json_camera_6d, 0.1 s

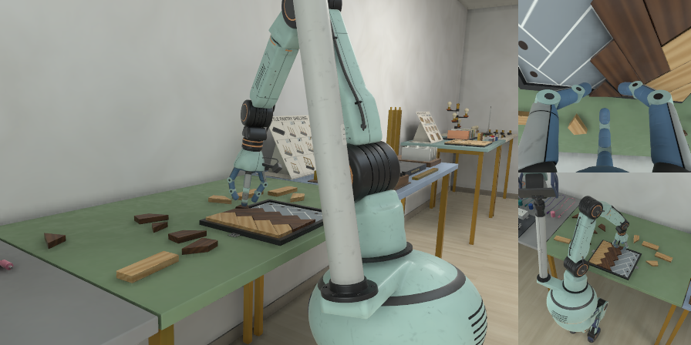R -41 76 1219, -14 96 25, -86 1 -50, 46, tips 0 -31 147, 27 16 146, -27 16 147. Base. Camera 1130, 2 -99 -17
{"arm": {"position": [-0.041, 0.076, 1.219], "rotation": [0.484, 0.285, -0.828, -0.865, 0.009, -0.502], "gripper": 0.046, "thumb": [0.000, -0.031, 0.147], "index": [0.027, 0.016, 0.146], "middle": [-0.027, 0.016, 0.147]}, "base": [0.000, 0.000, 0.000]}

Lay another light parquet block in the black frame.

{"arm": {"position": [-0.038, 0.079, 1.221], "rotation": [0.499, 0.147, -0.854, -0.867, 0.084, -0.492], "gripper": 0.046, "thumb": [0.000, -0.031, 0.147], "index": [0.028, 0.016, 0.146], "middle": [-0.027, 0.016, 0.146]}, "base": [0.000, 0.000, 0.000]}
